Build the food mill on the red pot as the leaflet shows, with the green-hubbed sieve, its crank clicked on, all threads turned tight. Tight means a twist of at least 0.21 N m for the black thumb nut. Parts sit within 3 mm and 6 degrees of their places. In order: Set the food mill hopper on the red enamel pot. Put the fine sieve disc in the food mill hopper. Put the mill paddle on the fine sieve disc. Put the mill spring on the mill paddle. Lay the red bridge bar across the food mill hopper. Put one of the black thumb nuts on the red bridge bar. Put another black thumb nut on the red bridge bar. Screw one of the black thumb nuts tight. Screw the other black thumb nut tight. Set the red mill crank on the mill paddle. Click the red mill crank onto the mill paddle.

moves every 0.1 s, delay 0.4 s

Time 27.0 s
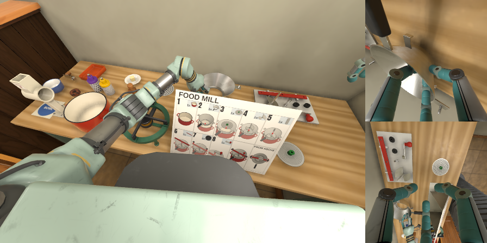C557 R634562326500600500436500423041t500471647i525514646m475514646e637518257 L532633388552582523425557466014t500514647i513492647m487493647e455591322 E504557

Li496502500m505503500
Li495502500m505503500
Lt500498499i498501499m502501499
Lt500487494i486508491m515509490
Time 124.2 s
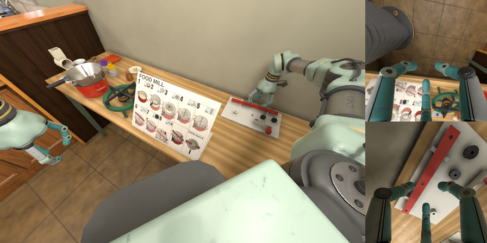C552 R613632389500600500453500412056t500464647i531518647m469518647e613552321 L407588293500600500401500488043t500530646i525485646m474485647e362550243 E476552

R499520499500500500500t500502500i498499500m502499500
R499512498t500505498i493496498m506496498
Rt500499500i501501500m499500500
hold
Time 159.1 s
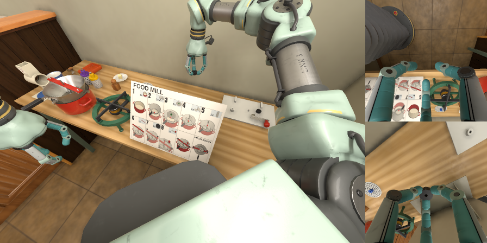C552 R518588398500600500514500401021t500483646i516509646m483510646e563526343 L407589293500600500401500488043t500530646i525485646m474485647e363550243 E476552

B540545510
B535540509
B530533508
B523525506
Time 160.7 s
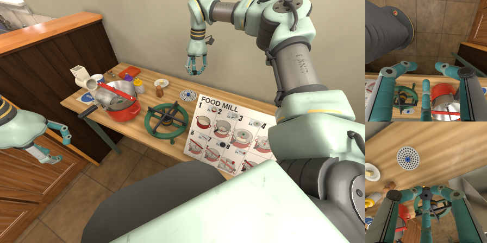C552 R518588399500600500514500401021t500483646i516509646m483510646e562526343 L407589294500600500401500488043t500530646i525485646m474485647e363550243 E476552

B553533512
B552532512
B550530511
B547528510
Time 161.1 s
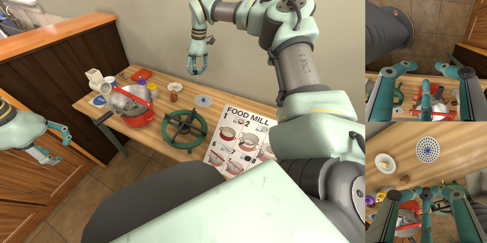C552 R519588398499600500514500401021t500483646i516509646m483510646e563526343 L408588293500600500401499488043t500530646i525485646m474485647e362550243 E476552

B542526510
B536522509
B529518507
B522513505
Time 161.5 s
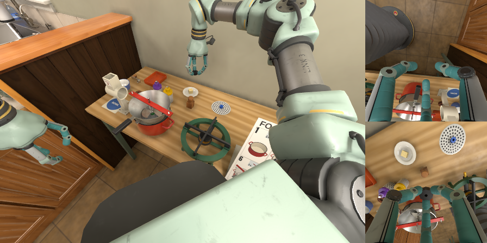C552 R519588398500600500514500401021t500483646i516509646m483510646e565525342 L408589293500600500401500488043t500530646i525485646m474485647e364549242 E476552

B515509503
hold
hold
hold
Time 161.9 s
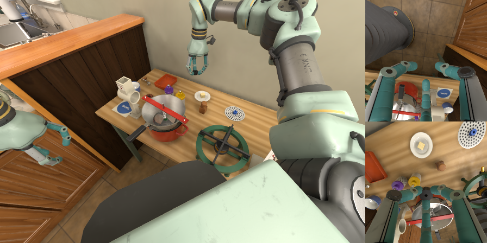C552 R519588397500600500514500401021t500483646i516509646m483510646e566525342 L408589292500600500401500488043t500530646i525485646m474485647e364549242 E476552

hold
hold
hold
hold
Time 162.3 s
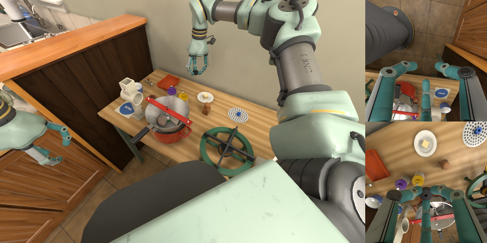C552 R519588398500600500514500401021t500483646i516509646m483510646e565525342 L408588292500600500401500488043t500530646i525485646m474485647e363549243 E476552

hold
hold
hold
hold
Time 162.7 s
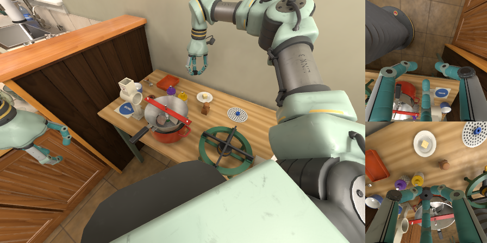C552 R519588398500600500514500401021t500483646i516509646m483510646e564526343 L408588293500600500401500488043t500530646i525485646m474485647e363550243 E476552

hold
hold
R490500495
R479502490
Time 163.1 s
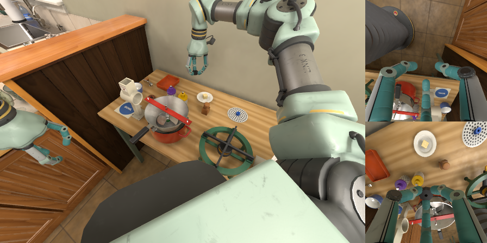C552 R519588398500600500514500401021t500483646i516509646m483510646e564526343 L408588293500600500401500488043t500530646i525485646m474485647e363550243 E476552

R462504483500499500500
R450506478
R441508474500498500500
R436509472500498500500
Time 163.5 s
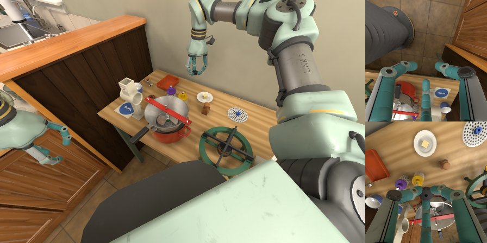C552 R517588397500600500514500401021t500483646i516509646m483510646e563526343 L408588293500600500401500488043t500530646i525485646m474485647e363550243 E476552

R434509471500498500500
R433509472500498500500
R434509471
R434509472500498501500
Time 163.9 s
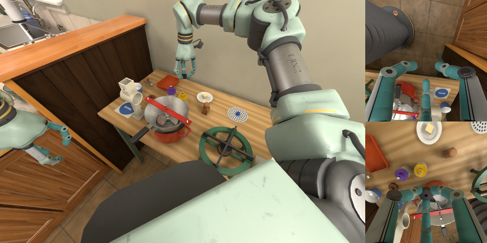C552 R500591391500600500516500401021t500483646i516509646m483510646e554526344 L408588293500600500401500488043t500530646i525485646m474485647e363550243 E476552

R436509472
R439509474500498501500
R449507478
R461505482
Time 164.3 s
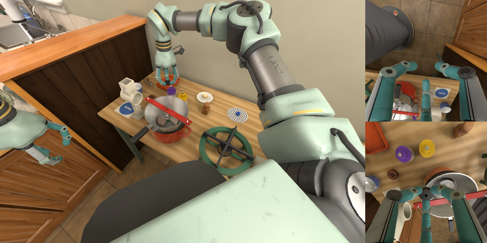C552 R479594383500600500517500402021t500483646i516509646m483510646e539528344 L408588293500600500401500488043t500530646i525485646m474485647e363549243 E476552

R477503488
R489501493
Ri488492494m514491493
hold
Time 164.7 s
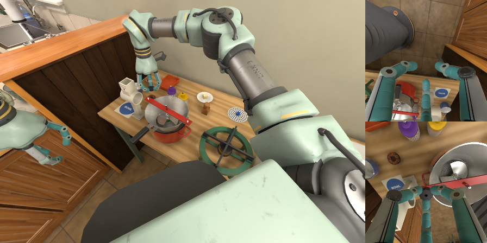C552 R462597376500600500519500402021t500483646i516509646m483510646e525531342 L408588293500600500401500488043t500530646i525485646m474485647e364549243 E476552

hold
Rt499507497i492494496m510494495
hold
hold
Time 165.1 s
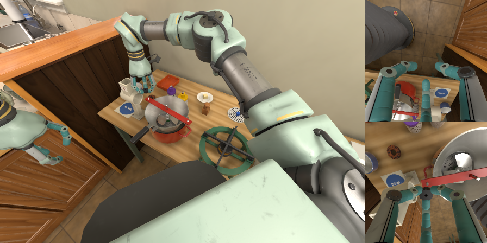C552 R459597375500600500519500402021t500483646i516509646m483510646e522531341 L408588293500600500401500488043t500530646i525485646m474485647e363549243 E476552

R503498499
hold
hold
hold
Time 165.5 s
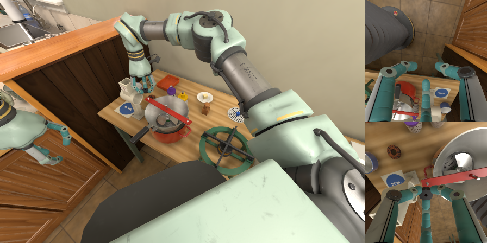C552 R459597375499600500519500402022t500482646i516509646m483510646e522531341 L408588293500600500401500488043t500530646i525485646m474485647e363550243 E476552

hold
R503500499500500499500
R503502497
R504504497501500499500
R504505496
R504506498
R503506498
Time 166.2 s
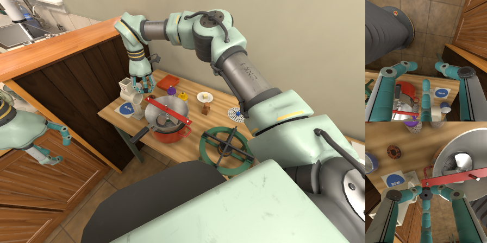C552 R459597375500600500519500402022t500482646i516509646m483510646e522531341 L408588293500600500401500488043t500530646i525485646m474485647e363550243 E476552

R502507498
R501507498
R501507499
R502507499
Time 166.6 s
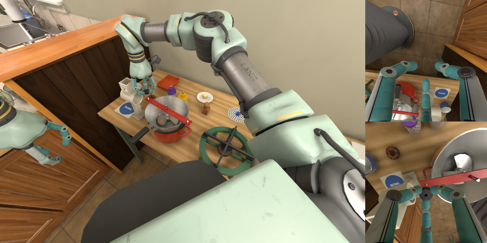C552 R460599374501600501519501402022t500482646i516509646m483510646e523532342 L408588293500600500401500488043t500530646i525485646m474485647e363550243 E476552

R502507499
R502506499
R502506499
R502506499
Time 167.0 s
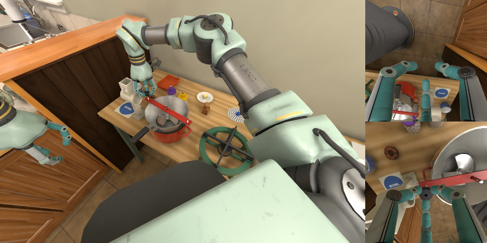C552 R460602374501600501519501402022t500482646i516509646m483510646e522534342 L408588293500600500401500488043t500530646i525485646m474485647e363550243 E476552

R502507499
R502507499
R502506499
hold
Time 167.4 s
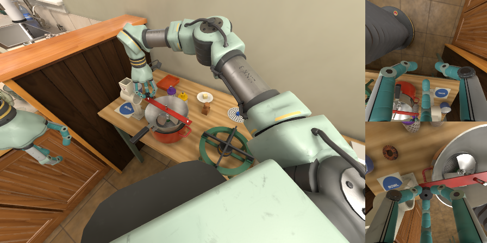C552 R460604374501600501519501402022t500482646i516509646m483510646e522535342 L408588293500600500401500488043t500530646i525485646m474485647e363550243 E476552

R502501499
Rt500509497i490495496
Rt500508497i491496496
hold
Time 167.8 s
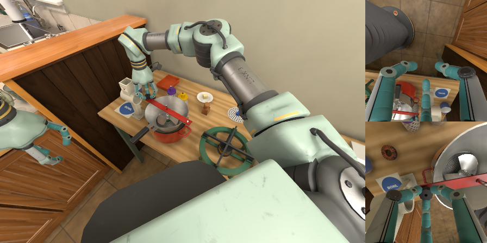C552 R460606374501600501519501402022t500482647i517509646m483510646e523537342 L408588293500600500401500488043t500530646i525485646m474485647e363550243 E476552

hold
Rt500504498i496498498m505497498
Rt500500501i500499500m501500500
Rt500498500i501501500m499501500
Rt500497500i502501500m498501500
Rt500496500i503502500m497502500
Rt500493500i505503500m495503500
hold
Rt500497499m499501500
hold
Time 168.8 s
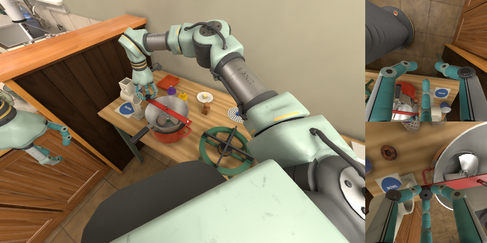C552 R460607374501600501519501402027t500479647i518510647m480511646e523537342 L408588293500600500401500488043t500530646i525485646m474485647e363550243 E476552

hold
hold
hold
R503487499
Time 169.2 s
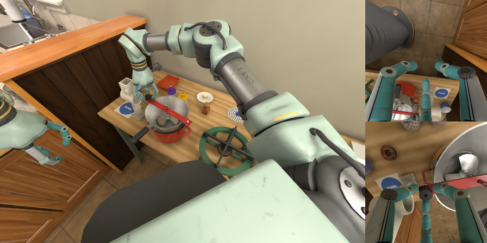C552 R460607374501600501519501402036t500474646i523513647m477513646e523537342 L408588293500600500401500488043t500530646i525485646m474485647e363550243 E476552

R507476499t500497500i503502500m497502500
R523468502500498500500
R541469504
R559478506500496500500i501501500
R571489508500496500500
R576497509499496500500
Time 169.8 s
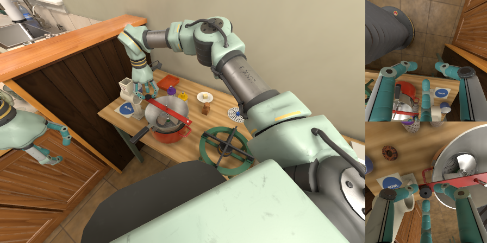C552 R461602374501600501519501402041t500471646i525514647m476514646e524533342 L408588293500600500401500488043t500530646i525485646m474485647e364550243 E476552

R578501509499496500500
R577502508499495500500
R577502508500495500500
R577502508500495500500
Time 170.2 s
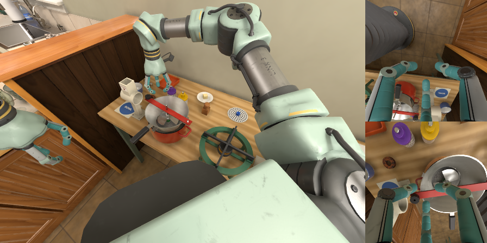C552 R480597377501600501523501403043t500471646i526515647m475515646e543528345 L408588293500600500401500488043t500530646i525485646m474485647e363550243 E476552

R577502508500496500500
R578502509500496500500
R578502509500496500500
R577503509499495500500
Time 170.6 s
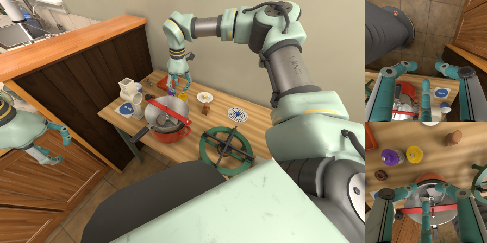C552 R503598379500600501528501404043t500471646i526515647m475515646e564528343 L408588293500600500401500488043t500530646i525485646m474485647e363550243 E476552

R577503508499495500500
R576502508500495500500
R577502508500496499500
R575501509500496499500
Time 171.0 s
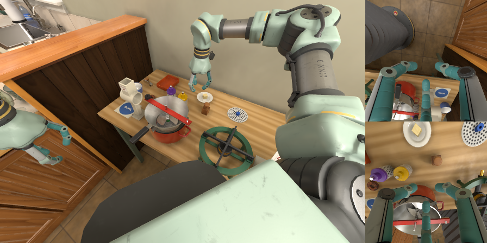C552 R527599382500600501532501405043t500471646i526515647m475515646e582529338 L408588293500600500401500488043t500530646i525485646m474485647e363550243 E476552

R572502508500496499500
R561501507
R548501505500497500500
R530500502
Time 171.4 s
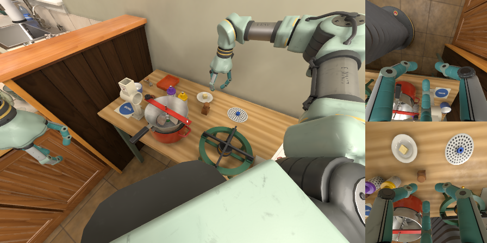C552 R550600385500600500537500407043t500471646i526515647m475515646e597532332 L408588293500600500401500488043t500530646i525485646m474485647e363550243 E476552

hold
hold
hold
hold
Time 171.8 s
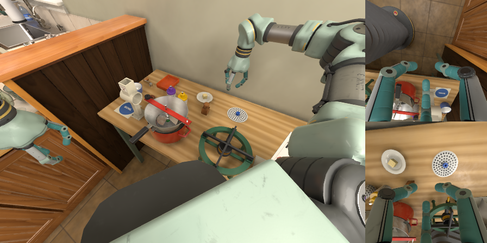C552 R567601387500600500540500408043t500471646i526515647m475515646e604534327 L408588293500600500401500488043t500530646i525485646m474485647e362550243 E476552

hold
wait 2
R498498498
hold
hold
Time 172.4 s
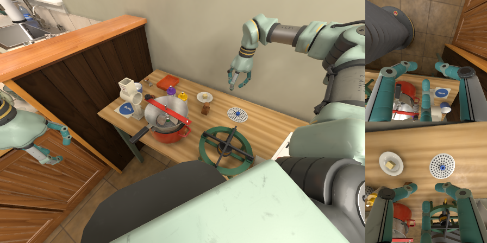C552 R568601387500600500540500409043t500471646i526515647m475515646e605534326 L408588293500600500401500488043t500530646i525485646m474485647e363550243 E476552

hold
R499498499
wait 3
B495498498
B485495495
B472491491
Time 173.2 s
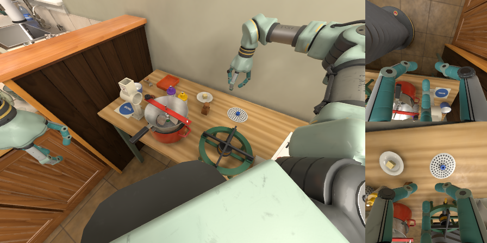C552 R568601387500600500540500409043t500471646i526515647m475515646e604534327 L408588293500600500401500488043t500530646i525485646m474485647e363550243 E476552

B460487487
B450483484
B442480481
B437479479
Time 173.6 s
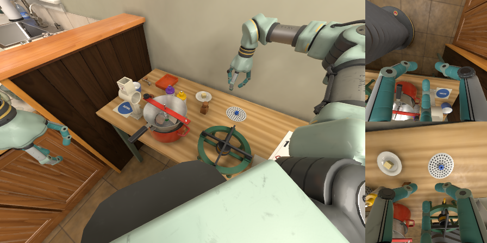C552 R569601386500600499540499409043t500471646i526515647m475515646e607534324 L408589292500600499401500488043t500530646i525485646m474485647e365549241 E476552

B434479478
B435479479
B438480480
B443481481
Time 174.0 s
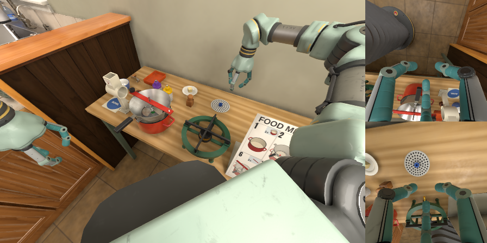C552 R568600387500600500540500408043t500471646i526515647m475515646e605534326 L408588292500600500401500488043t500530646i525485646m474485647e362549243 E476552

B450484483
B459486487
B471490490
B483494494
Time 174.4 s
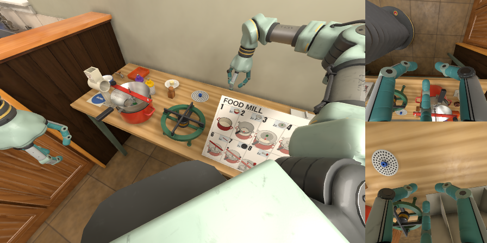C552 R567601388500600500540500409043t500471646i526515647m475515646e603534327 L407588293500600500401499488043t500530646i525485646m474485647e362550244 E476552

B493496497
B495491497
B491480493
B483468489
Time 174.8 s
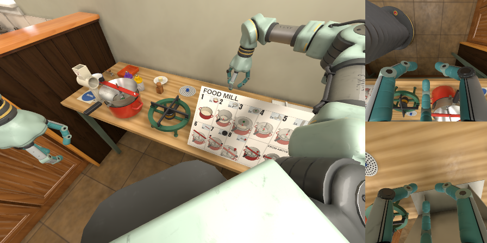C552 R567601388499600500540500409043t500471646i526515647m475515646e602534329 L407588294499600500401499488043t500530646i525485646m474485647e361550245 E476552

B477458485
B472450482
B468444479
B466440478
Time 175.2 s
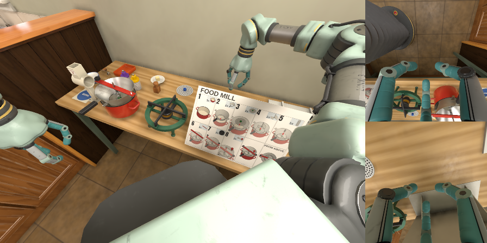C552 R569600387501600500541499409043t500471646i526515647m475515646e609534325 L409590293501600499401501488043t500530646i525485646m474485647e367549242 E476552

B467440478
B469443479
B471448481
B474454483
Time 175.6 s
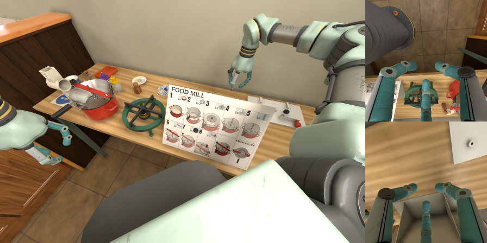C552 R568601387500600500540500409043t500471646i526515647m475515646e604534326 L408588293499600500401499488043t500530646i525485646m474485647e362550243 E476552

B479462486
B485472490
B492484494
hold
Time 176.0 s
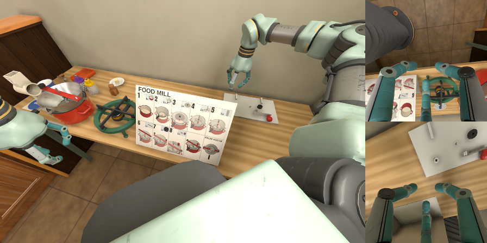C552 R567601387500600500540500409043t500471646i526515647m475515646e603534326 L407588293499600500401499488043t500530646i525485646m474485647e361550243 E476552

hold
hold
hold
hold
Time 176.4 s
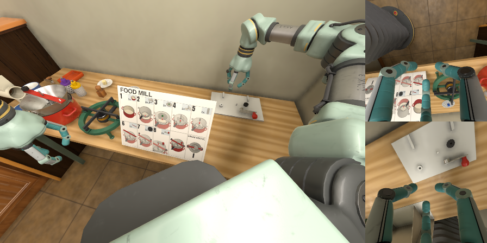C552 R566601388499600500540500409043t500471646i526515647m475515646e601534327 L406588293499600500401499488043t500530646i525485646m474485647e360550243 E476552

hold
hold
hold
hold
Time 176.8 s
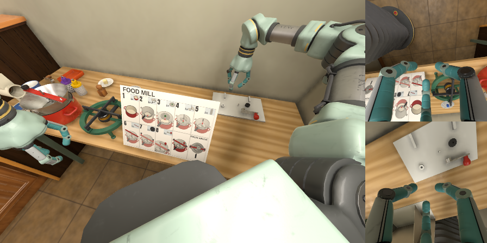C552 R568600387500600500540500409043t500471646i526515647m475515646e605534326 L408589293500600500401500488043t500530646i525485646m474485647e364550243 E476552

hold
hold
hold
hold
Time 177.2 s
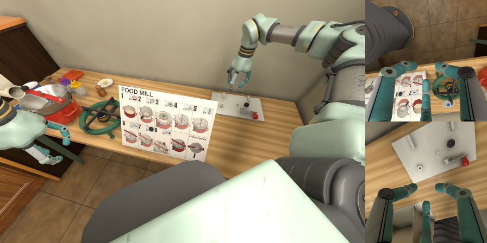C552 R568601387500600500540500409043t500471646i526515647m475515646e604534327 L408588293500600500401500488043t500530646i525485646m474485647e362550243 E476552

R509506500500495500500
R517514503500490500500
R529525506500484500500
R538532507500479500500
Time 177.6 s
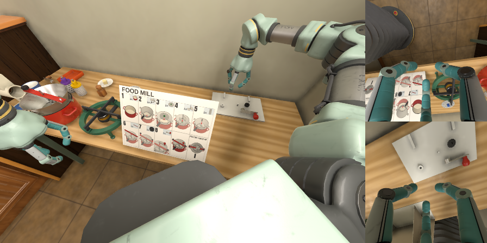C552 R568601387500600500540500409043t500471646i526515647m475515646e604534327 L408588293500600500401500488043t500530646i525485646m474485647e363550243 E476552

R544537509501476500500
R547539509501475500500
R548540509501474500500
R548540509500474500500
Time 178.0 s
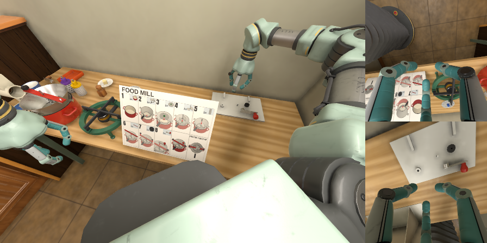C552 R575607389500600500552500415043t500471646i526515647m475515646e606537326 L408588293500600500401500488043t500530646i525485646m474485647e363550243 E476552

R548540509500474500500
R546538509501475500500
R540533508501478499500
R531525506501482499500
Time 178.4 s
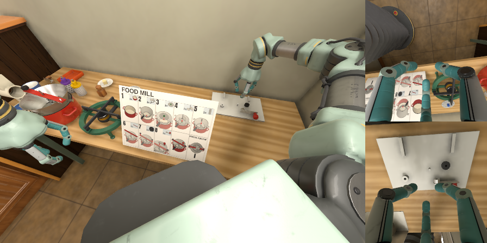C552 R589620392499600500573500432043t500471646i526515647m475515646e607543326 L408588293500600500401500488043t500530646i525485646m474485647e362550243 E476552

R520516503
R510507500501494500500
hold
hold
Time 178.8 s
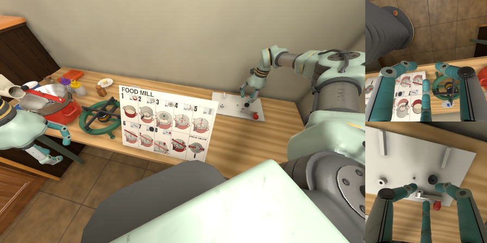C552 R602631395500600500587500451043t500471646i526515647m475515646e606550327 L408588293500600500401500488043t500530646i525485646m474485647e362550243 E476552

hold
hold
R499505499
R499512500500500499500
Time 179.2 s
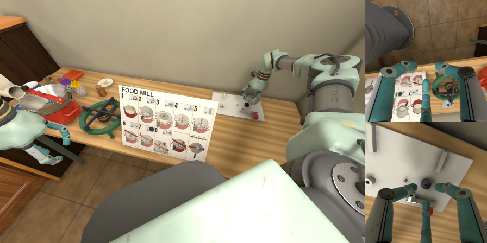C552 R605633395500600500590500456043t500471646i526515647m475515646e605551328 L408588293500600500401500488043t500530646i525485646m474485647e363550243 E476552

R499520500
R499524499t500502500i498499500m502499500
R499523499t500503499i495497498m504498499
R499518498t500502500i498499500m502499500
R500511499500500500500t500503499i495497498m504497498
